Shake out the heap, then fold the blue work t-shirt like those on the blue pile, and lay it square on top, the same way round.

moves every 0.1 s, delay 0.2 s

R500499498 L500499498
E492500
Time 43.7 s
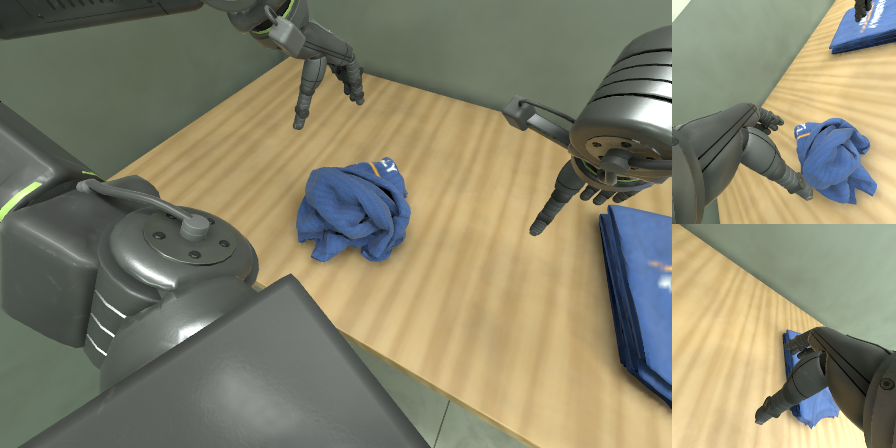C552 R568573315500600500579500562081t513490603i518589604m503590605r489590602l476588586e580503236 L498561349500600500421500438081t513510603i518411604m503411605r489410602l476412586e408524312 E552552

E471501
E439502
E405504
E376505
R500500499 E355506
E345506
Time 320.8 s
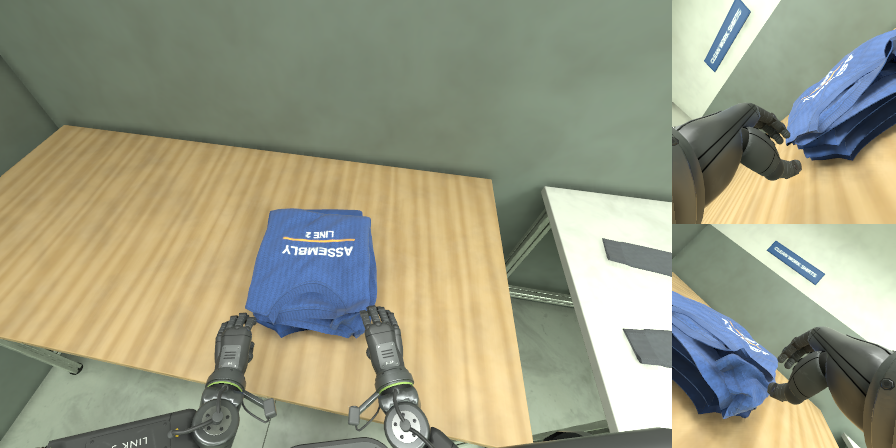C551 R516659313487571570487429569030t512518604i518561605m503561605r489561602l477563592e575620215 L456666311498583556502556417033t513484604i518438605m503438605r489438602l477436592e395607244 E494552

hold
hold
R500495502499500500500t500499500m500501500e493500495 L501493501r500499500l500499500
R500491505498501500500t500497500i500502500m500502500r500502500l500502500 L501486504499500500500t500501500i500498500m500498500r500498500l500498500
R500483509496501500500 L501475508498500500500
R501478513494501499500t501497500i500503500m500503500r500503500l500503500e486502495 L501468511497501500500t500503500i500497500m500497500r500497500l500498500
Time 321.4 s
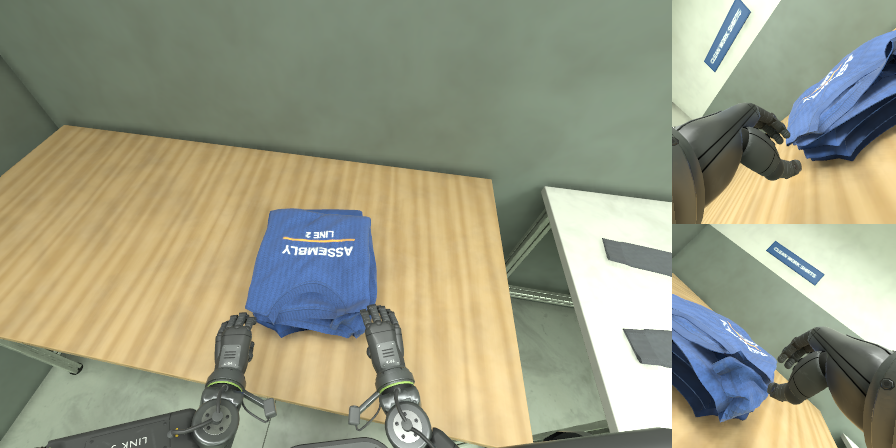C551 R516657313487571569487429570030t512518604i518561605m503561605r489561602l477563592e574620215 L456665311498583556502556417033t513483604i518438605m503438605r489438602l477436592e395607244 E494552

R501473518493501499500e493504505 L502462515496501500500t500502500r500498500l500498500
R501471521493501499500t500497500i500503500m500503500r500503500l500503500 L503460518496501500500t500503500i500498500m500498500r500498500l500497500
R500471524492501499500 L503461522495500500500l500498500
R500472526491501499500t500497500i500502500m500502500r500502500l500502500 L503464525495500500500t500502500i500498500m500498500r500498500l500498500
R500474528490501498500 L503467528494500500500
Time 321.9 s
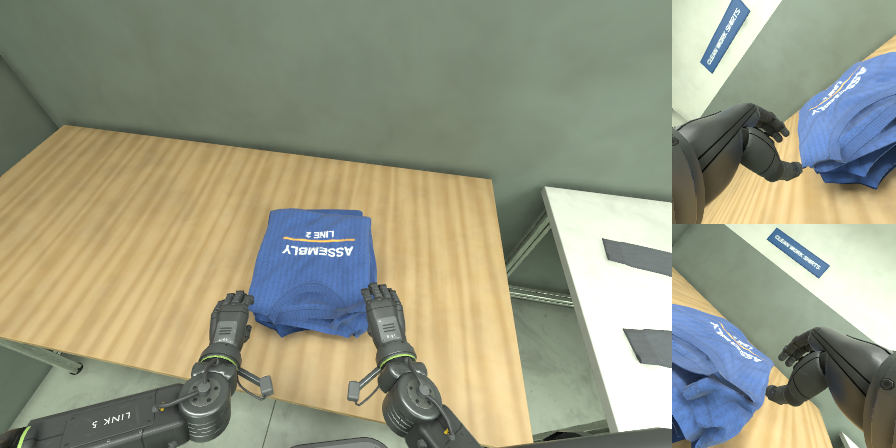C551 R517647321489577562488437577039t513514604i518565605m503565605r489566602l477567592e571621217 L457650318499586551502551414040t512487604i518435605m503434605r489434602l477432592e391601248 E494552

R500476529490500498500i500502500m500502500r500502500l500502500 L503470531493501500500t500502500i500498500r500498500l500499500e499488527
R499477531490500498500 L503472535493501500500m500499500
R500477533490501499500t500498500i500502500m500502500r500502500l500502500 L503473538493501500500m500499500r500498500l500499500
R500477536490501499500m500501500 L503475541493500500500i500499500m500499500
R500478537490501499500i500502500m500501500r500502500l500501500 L504475543492500499500t500502500i500498500m500498500r500498500l500498500
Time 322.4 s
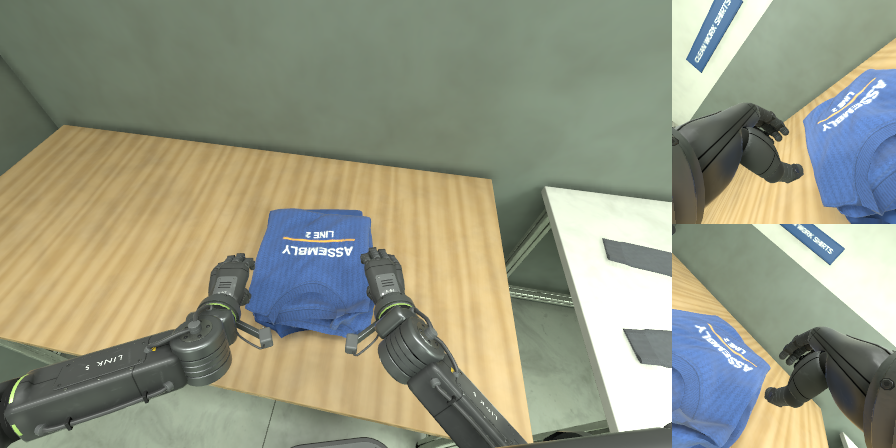C551 R516637333492586551488449585044t513511604i518568605m503568605r489568602l477570592e574625237 L458638331499591542501542409044t512489604i518432605m503432605r489432602l477431592e390597258 E494552

R500478538491501499500i500501500m500501500 L503477544492500499500e510487535
R501479539491501499500t500498500i500501500m500502500l500501500 L504478545492501500500i500498500m500498500l500498500
R501480540491502499500r500501500 L503478546493501500500r500499500
R501481540490502498500i500502500r500502500l500502500 L503479546493501500500t500502500m500499500r500499500
R500481540490502498500m500501500 L503480546493500500500m500499500r500499500
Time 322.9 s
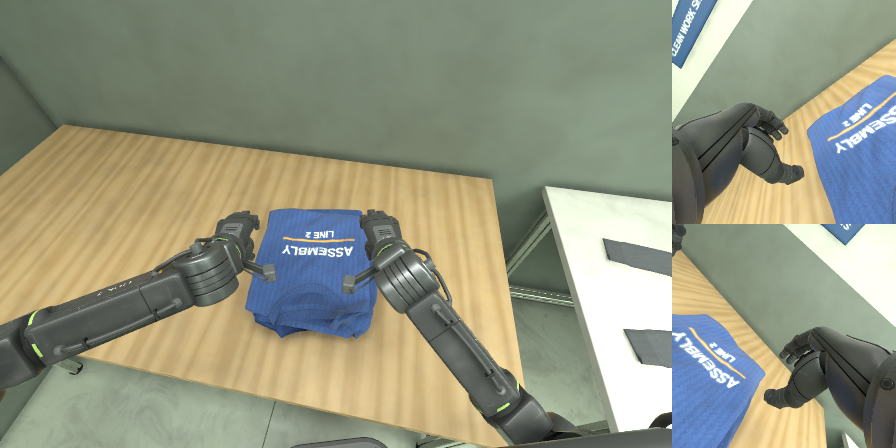C552 R516629349494592538488461591048t512509604i518569605m503570605r489570602l476572592e569625258 L459629349499595531501531405048t512491604i518430605m503430605r489430602l476428592e395592272 E494552

R500481539490501499500t500499500m500501500e486484551 L503481545492500500500i500499500m500499500r500499500l501499500
R500482539490501499500 L503482544492500500500r500499500
R501483539490502499500t500498500i500501500m500501500r500501500l500501500 L504482544492500499500t501501500i500498500m500499500r500498500l500499500e523481533
R498482539490501499500e507462558 L504482544492500499500
R500483539489502499500i500501500m500501500e524448564 L504483544491500500500t500501500m500498500l500499500
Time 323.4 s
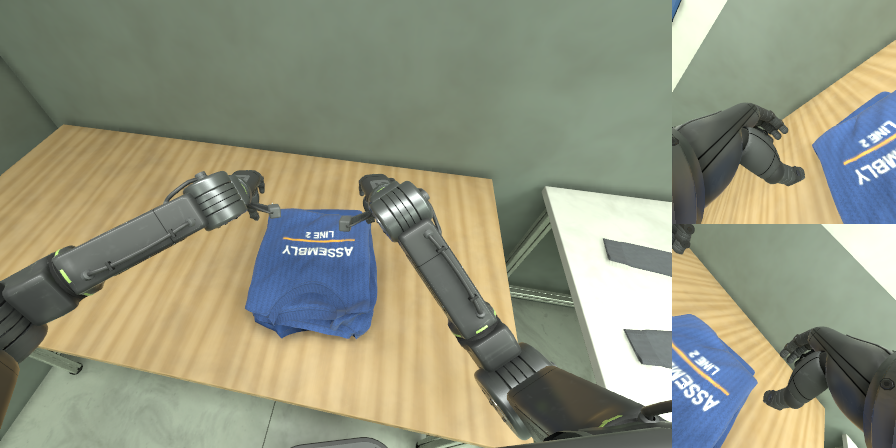C552 R516622365497597524490476597051t512508604i518571605m503571605r489572602l476574592e563619279 L460622368500598520501520402051t512492604i518429605m503429605r489428602l477426592e403586285 E494552

R503484540489502499500m500501500e525443561 L503484545491500500500t500501500m500499500
R506486540489503500500t500499500i500501500m500501500r500501500l501501500e508450550 L504486545491500500500t500501500i500499500m500499500r500499500l500499500
R504487538490502500500m500501500e493459539 L503487542492500500500t500501500
R501488534491502500500e487463532 L503489537493500500500t500501500m500499500
R500490528492501500500e487468525 L501491530495500501500
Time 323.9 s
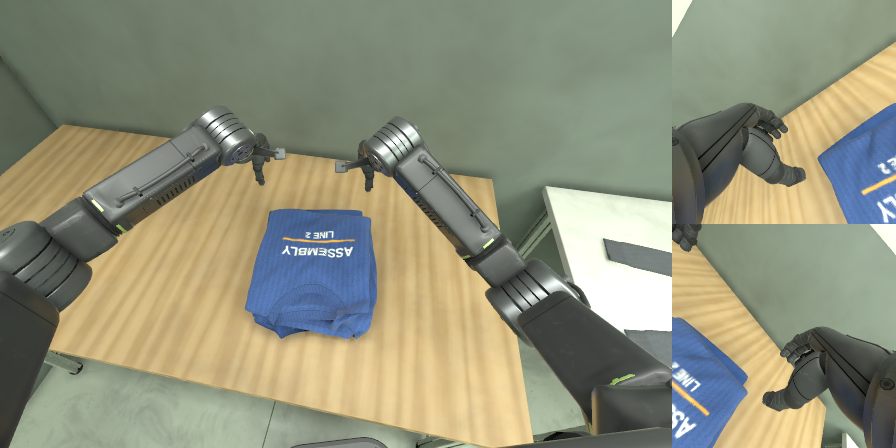C552 R516617380499600510492490599053t512506604i518572605m503572605r489573602l477575592e568603298 L461617384500600507501507400053t513494604i518428605m503428605r489427602l477425592e413579296 E494552

R500492521495501500500e489474519 L501493523496500501500
R500495512497501500500e492484511 L500496513
Re496492505
hold
hold
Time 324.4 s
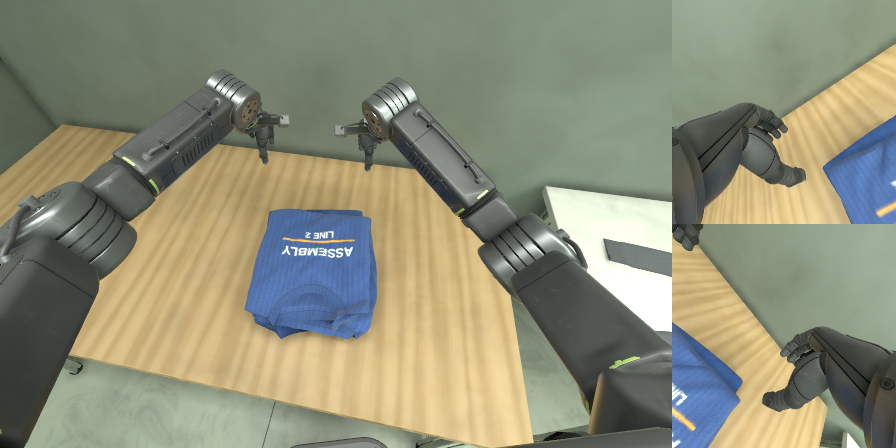C552 R517614389499600500494500600054t512506604i518573605m503573605r489573602l477575592e564591308 L462614395500600499500499400055t513494604i518427605m503427605r489427602l477425592e427572304 E494552

hold
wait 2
R501500499
R500503498e498502501 L500502498e504503501
R500508498e498508501 L500508498e504509501
R500515498e498515501 L500515498e504517501
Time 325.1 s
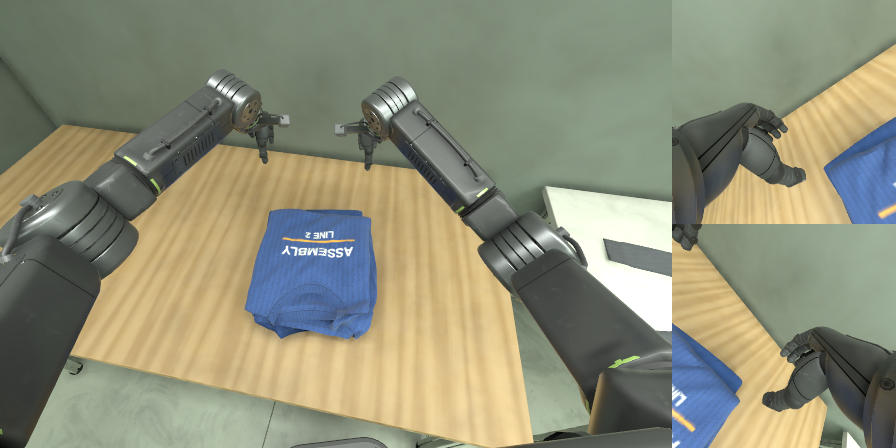C552 R517614390499600500494500600054t512506604i518573605m503573605r489573602l477575592e564590308 L462614395500600500500500400055t513494604i518427605m503427605r489427602l477425592e428572304 E494552

R500523499e498521501 L500523498e504523501
R500529499e498526500 L500529499e504527501
R500532499e498528500 L500532499e504529501
R500530499e498528500 L500530498e503529501
R500528499e498527501 L500528498e503528501
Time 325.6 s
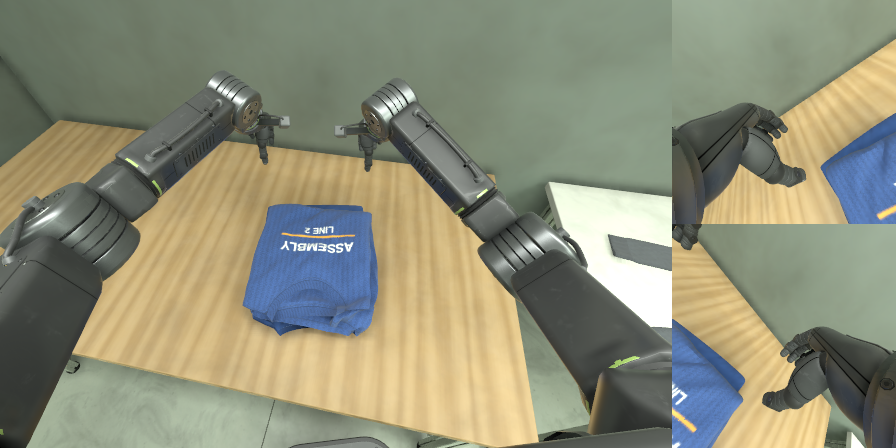C552 R517615390499600500494500600054t512506604i518573605m503573605r489573602l477575592e564592308 L462615396500600500500500400055t513494604i518427605m503427605r489427602l477425592e428574304 E494552

R500526498e498527501 L500526498e503527501
R500526498e498527501 L500526498e503527501
R500526498e498527501 L500526498e503527501
R500528499e498527501 L500528498e503528501
R500528499e498527501 L500527498e503528501
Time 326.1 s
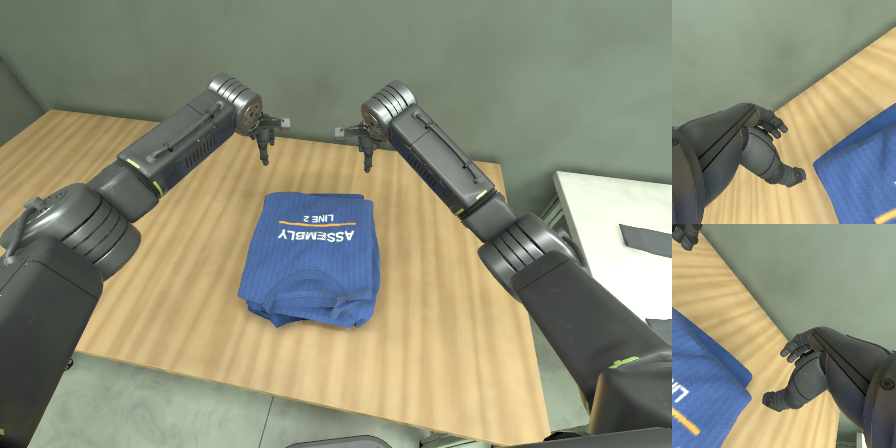C552 R517615390499600500494500600054t512506604i518573605m503573605r489573602l477575592e564590308 L462616396500600500500500400055t513494604i518427605m503427605r489427602l477425592e428572304 E494552

R500528499e498527501 L500528498e503528501
R500526499e498527501 L500526498e503527501
R501526499e498527501 L500526499e503527501
R500526499e498527501 L500526499e503528501
R500524498e498527502 L500524499e503527501
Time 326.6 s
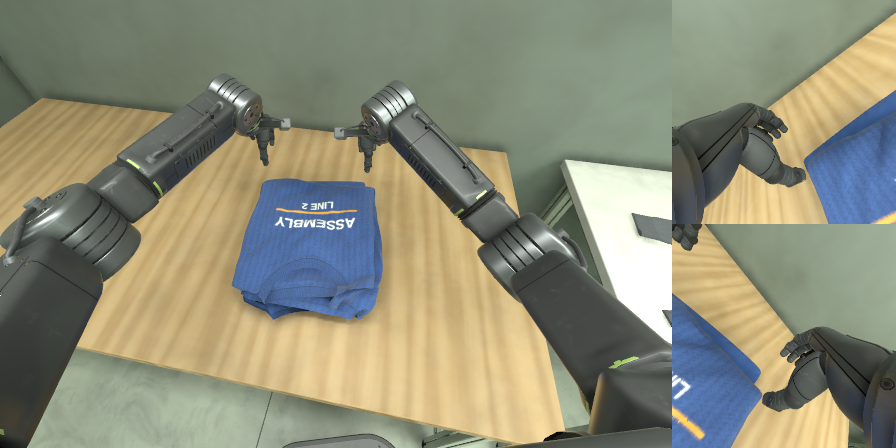C552 R517616390499600500494500600054t512506604i518573605m503573605r489573602l477575592e564590308 L462616395500600500500500400055t513494604i518427605m503427605r489427602l477425592e428572304 E494552

R500520498e498523502 L500520498e502524501
R500512499e498515502 L500512498e502516501
R500505499
hold
hold
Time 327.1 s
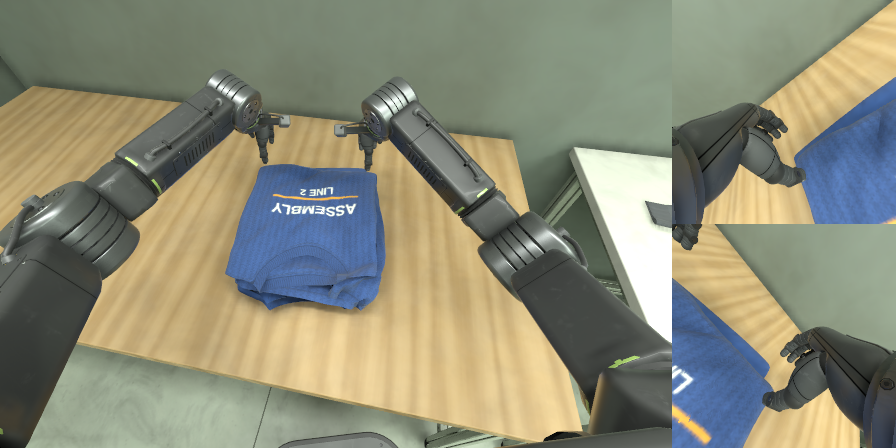C552 R517614390499600500494500600054t512506604i518573605m503573605r489573602l477575592e564590309 L462614395500600500500500400055t513494604i518427605m503427605r489427602l477425592e428572304 E494552

hold
hold
R500502499t500501500i500499500m500499500r500499500l500499500 L500502499t500499500i500501500m500501500r500501500l500501500
R499504499499501500500t500504500i500496500m500497500r500497500l500498500e499497502 L501504499t500497500i500504500m500503500r500503500l500502500
R498508499499503499500t500506500i500497500m500499500r500496500l500496500e497497502 L501508499499500499500t500495500i500503500m500501500r500504500l500504500
R497511500499504499500t501516499i500492500m500496500r500494500l500494500 L502511500t501484499i499509500m500504500r500506500l500506500
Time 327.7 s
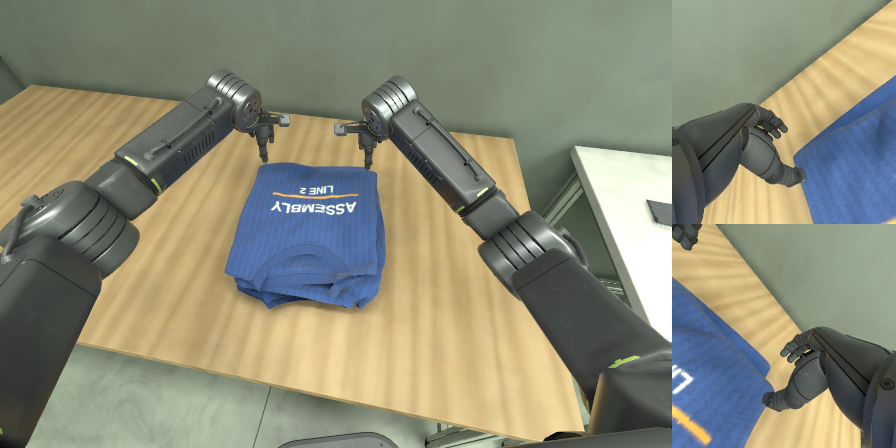C552 R517614390499600500494500600053t512506604i518572605m503572605r489573602l477574592e564590309 L462614396500600500500500400054t513494604i518428605m503427605r489427602l477426592e428572304 E494552

R496514499498505499500t500504500i500496500m500496500r500496500l500497500 L501514500498500500500t500496500i500504500m500505500r500504500l500503500
R496516499498505500500t500502500i500495500m500495500r500495500l500496500 L502515500498501500500t500497500i500505500m500505500r500505500l500504500
R497517499498505500500m500495500l500497500 L502516499498501500500m500505500l500503500
R497517499498504500500t500506500i500497500m500499500r500497500l500497500 L501517499t500495500i500503500m500501500r500503500l500503500
R498517499499504500500t501517497i499492499m500497499 L501517499499501500500t500499500i500501500m500502500l500501500
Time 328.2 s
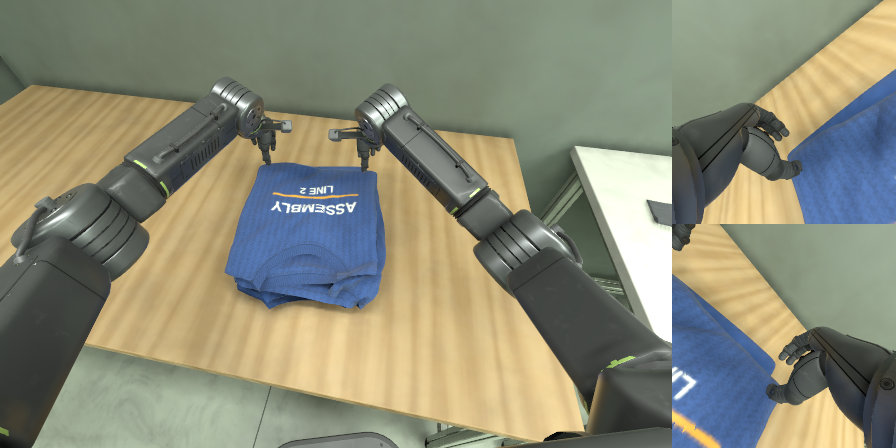C552 R516619390500600498500502600038t513516604i518565605m503567605r489566602l477568592e562590309 L463619396500600498500498400039t513485604i518435605m503433605r489433602l477432592e431573304 E494552

R498516499499504500500t500501500i500499500m500499500r500498500l500497500 L501517499499501500500t500496500i500503500m500502500r500502500l500501500
R499516499t500495501m500498501r500499500l500499500 L500516498t500501500i500501500m500503500l500501500
R499514499499503500500 L500514498499501500500
R500512499 L500512498l500501500
R500509499t500498500 L501509498
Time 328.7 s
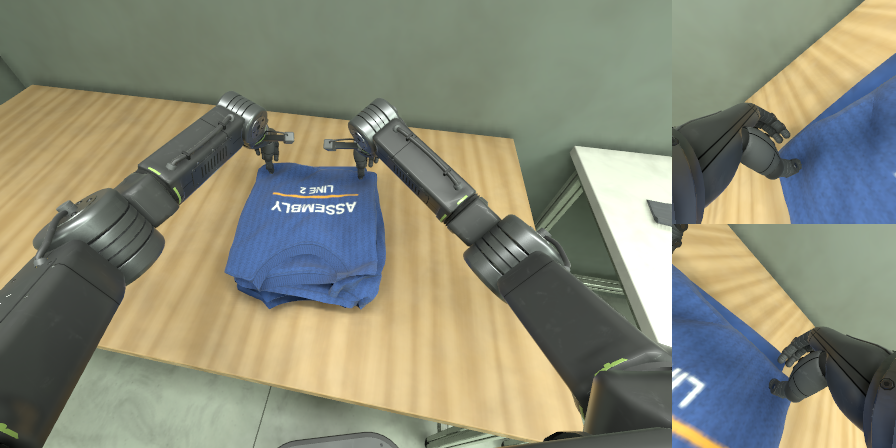C552 R514626390500600495505505600031t513519604i518561605m503563605r489563602l477564592e559592308 L463627396500600495499495400032t513482604i518439605m503437605r489437602l477435592e435576304 E494552

R500506499500501500500
Rt500498500 Lt499501500
R500503499 L499503499
hold
Rt500497500 Lt500502501
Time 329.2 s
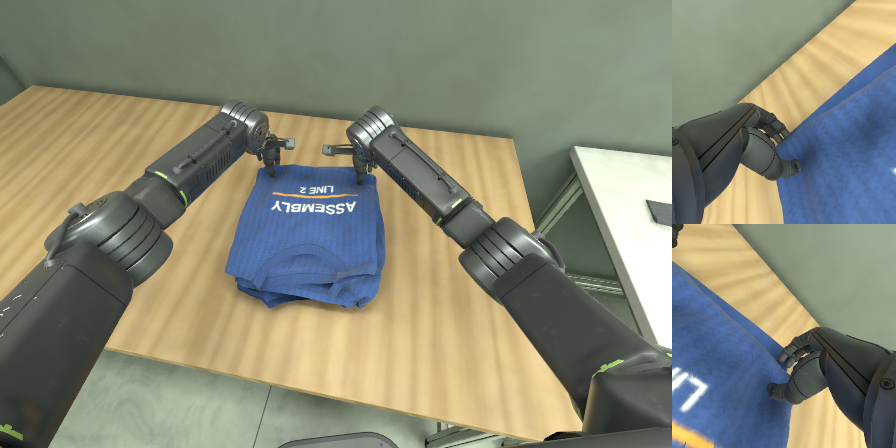C552 R514629391500600495508505600032t513518604i518562605m503563606r489563602l477564592e558592309 L463629397500600495498495400032t512482604i518438605m503438605r489437602l477436592e436576305 E494552

Rt500497501
R500502499
R500501499t500497501 L500502499t500502500
Rt500496501 L500501499
R500501499
hold
R500500498 L499500498
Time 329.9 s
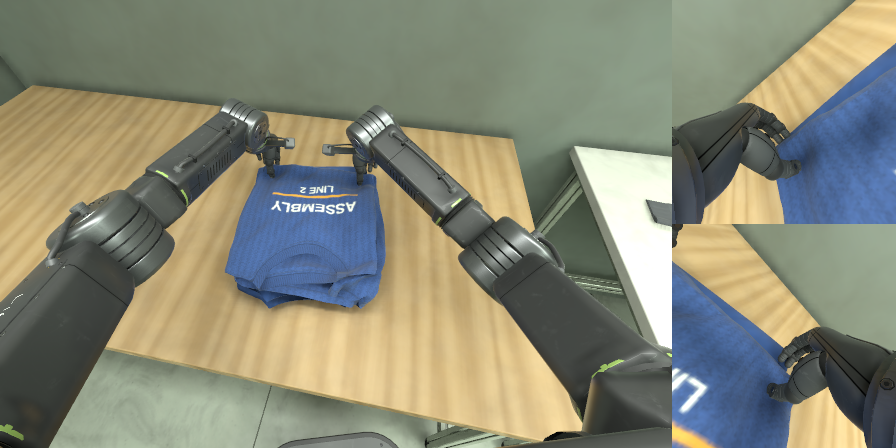C552 R514629391500600495508505600032t513517604i518562605m503563606r489563602l477564592e558592309 L463629397500600495498495400033t512483604i518438605m503438605r489437602l477436592e437576305 E494552

hold
hold
Rt500496500
Lt500501501
R500501499
hold
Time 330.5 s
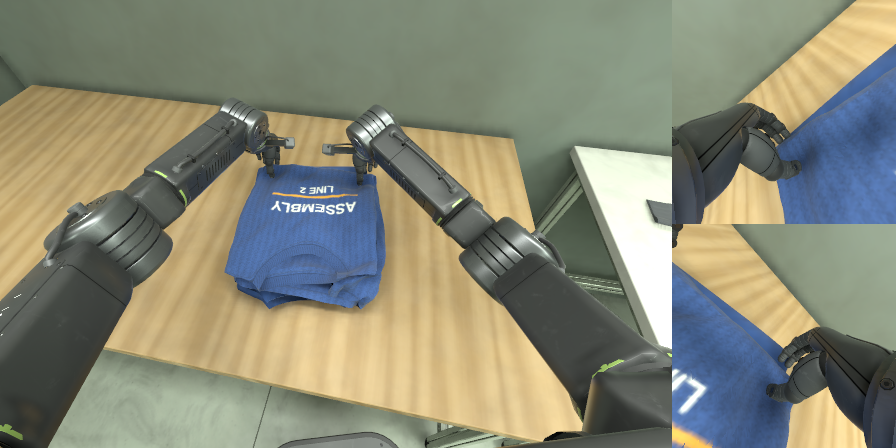C552 R514629390500600495508505600034t513516605i518562605m503563606r489563602l477564592e558592308 L463629396500600495498495400033t512484604i518438605m503438605r489437602l477436592e436576305 E494552

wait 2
R500501499499500500500 L500501499499500500500
R500501499497500500500t500498500 L500501499497500500500
R500501499495500500500 L500502499496500500500t500501500
R500502499495500500500 L500502499495500500500
R500501499496500500500t500500501m500499499r500496500l500496500 L500501498496500500500t500496499i500501500m500501500r500505500l500505500
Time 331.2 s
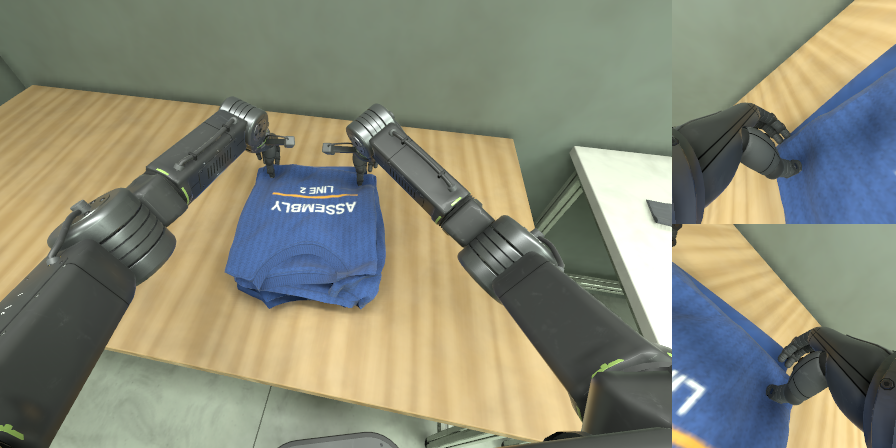C552 R514629391500600493508507599034t513516604i518562605m503563606r489563602l477564592e557592309 L463629397501600493498493400033t513484605i518438605m503438605r489437602l477436592e437575305 E494552

R500500498t501509499i500496500m500496499r500494500l500494500 L500500497t501491498i500503499m500502499r500506500l500506500
R500500497t500501500i500499500m500497499r500498500l500499500 L499499496499500501500t500496500i500504500m500504500r500503500l500503500
R500500496t500504499i500499500m500499500r500497500l500497500 L499499496t501488497i500505499m500503499r500503500l500503500
R500500497500500500500t501516496i500493498m500496499r500497500l500497500 L500500496t503473491i499513497m500507498
R500500497t503531488i499484495m500492497 L500500496500500500500t505460480i499521493m500511496r500503500l500503500
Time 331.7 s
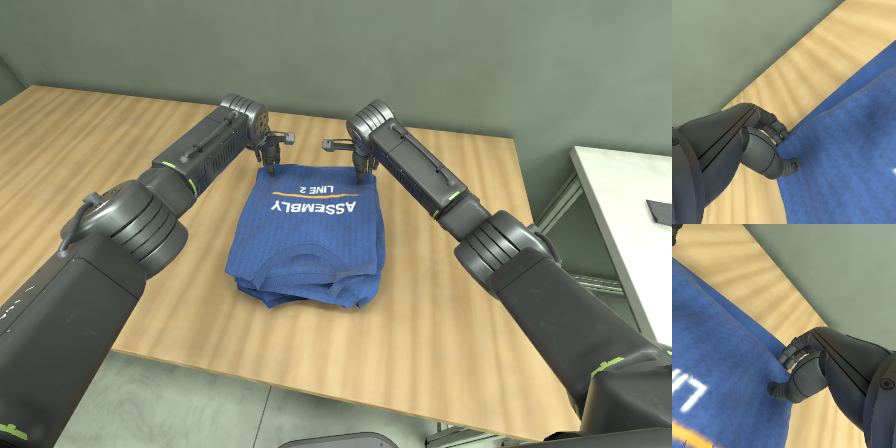C552 R514629390500599488508512599028t513519604i518560605m503560605r489559602l477561592e556590310 L463629396500599488498488401027t513480604i518441605m503441605r489442602l477441592e442573306 E494552

R500500497t505539479i499478492m500488496l500498500 L500500495t505466481i499520493m500511497r500503500l500503500
R500500497t504529483i499483494m500490497r500497500l500497500 Lt503476486i500518493m501510497r500504500l500504500
R500500496t504522487i500483494m501491498r500496500l500496500 L500501495t503477485i500520492m501511497r500504500l500504500
R500500496t504523486i500482493r500496500l500496500 L500500495t503477486i500521492r500504500l500504500
R500500496i499480492m501490497r500496500l500496500 Lt503476484i500522491m500512496r500504500l500503500
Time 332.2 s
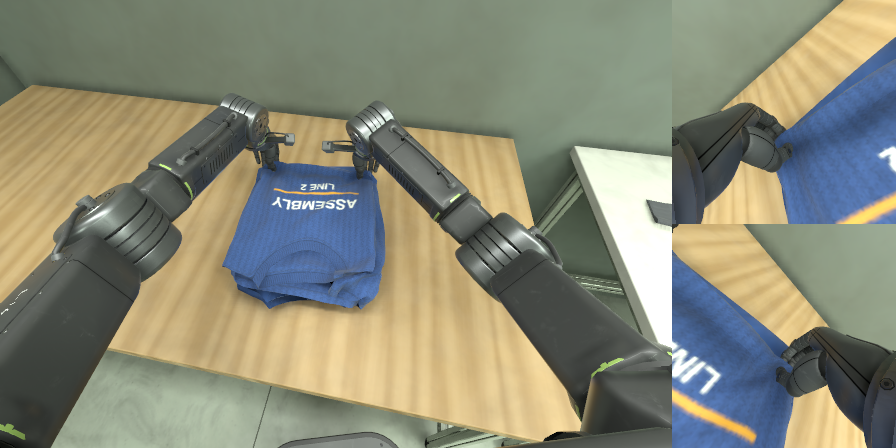C552 R514629389500599488508512599000t514540598i517552603m503553603r489554602l477556592e556591309 L463629395500599488498488401002t515461599i517446604m504446604r489447602l476446592e440574306 E494552

R500500496t503523485i497479491m500489496r500496500l500496500 L500500495t504475484i502523491l501503500
R500500496i499477491m500489496 L499501495t504474482i502524490m501512495r500503500
R500501496t504524484m500489496r500497500l500497500 L499501494l500502500
R499501496m500487495 Lt504473482m501512495r500502500l500502500
R499500496t503525483i495477490r500498500l500498500 L500500495t503473482
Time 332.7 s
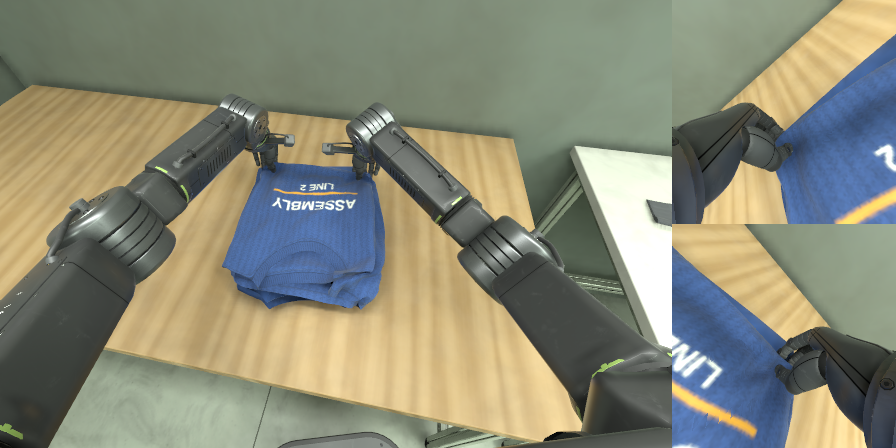C552 R514629388500599488508512599000t516541599i523552605m504552605r489548603l477550592e557592308 L463629394500599488498488401001t515461600i516447605m504448605r489451602l477450592e437575305 E494552

R500500496t503526482i495476489m500487494l500498500 L501500495i499525489r501502500
Rr500498499 Lt503473481m500513494l500501500
R501501498i499474488m501487494 Li499526489r500502499
Rl500499500 Ll500501500
hold
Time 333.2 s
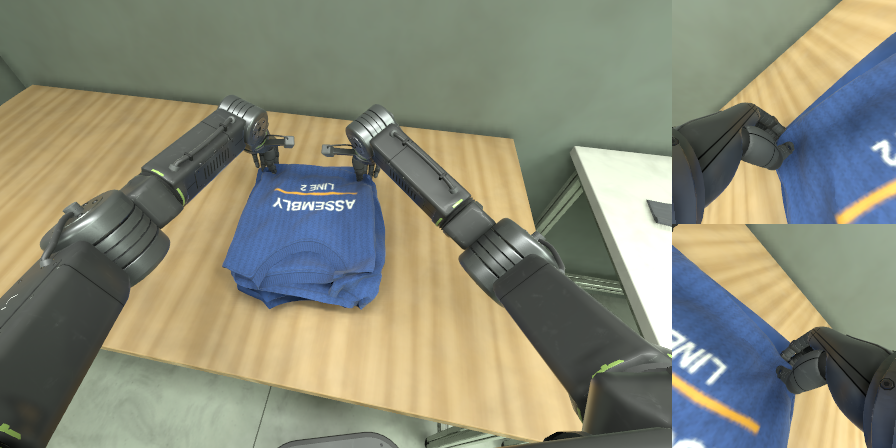C552 R514629387500599488508512599000t514541599i518553606m503551605r489546602l477547592e558593308 L463629393500599488498488401000t516460600i517446605m504449605r490453603l477452592e436576305 E494552

Rt505526482r500499500 Lt503472480i500526488m500513494r500501500l500501500
hold
Lr500502500
Rr501498500 Lt503471480i500527488l500501500
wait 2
Rm500486494 Lm502513494
L500501498t503471479i499528487
Rt505527481
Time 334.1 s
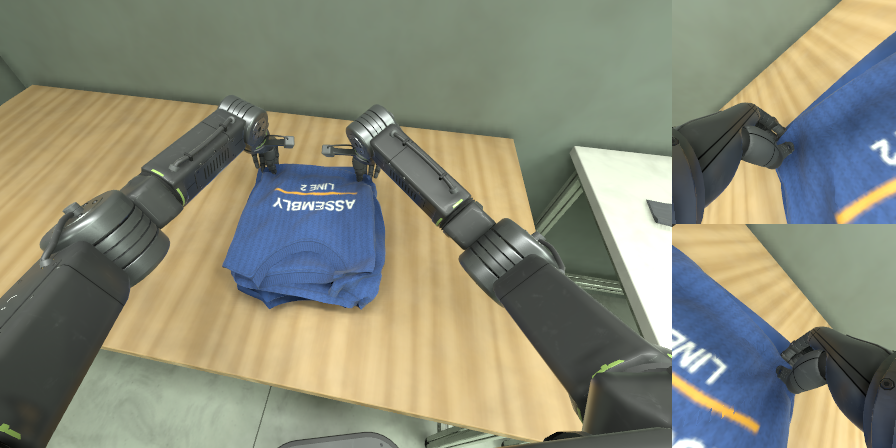C552 R514630387500599488508512599000t514541600i517553606m504551605r490545603l477546592e558593308 L463629393500599488498488401000t516460601i517446606m502450605r489456602l477454592e436576305 E494552

Ri499473488l500499500 Lr500501500l500501500
R500500499 L500499498
R500498499 L500498498
R500495500500499500500i499473487 L500496498500499500500
R499493500t505528480r500499500 L499494498501499500500
R499492502501498501500 L499493499
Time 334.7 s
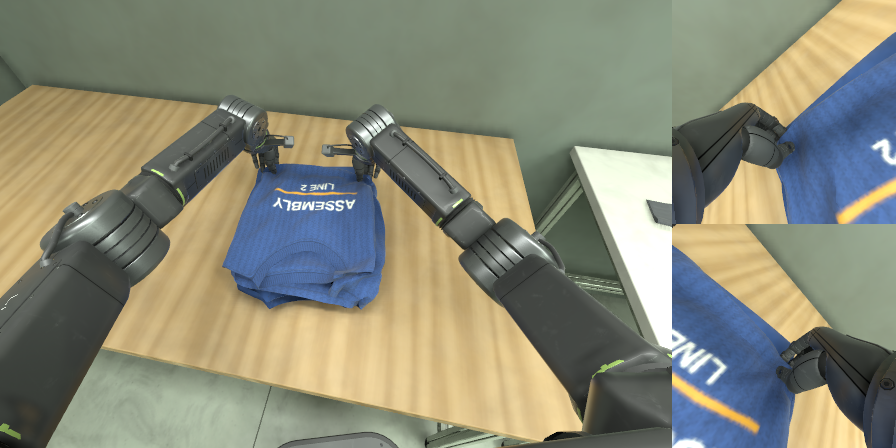C552 R514629387500599488508512599000t513541600i517553606m501550605r490544602l477545592e558592308 L463628393500599488498488401000t517460601i518447606m503450605r489456602l477455592e436576305 E494552

R498493502e500493504 L498494499502499500500
R498495504501498501500m503486493e500491505 L498496500501498500500
R498497506501497500500e498488507 L497498501501497500500
R497498509e495487508 L496499501
R497498510500497500500e493486508 L496499501501498500500
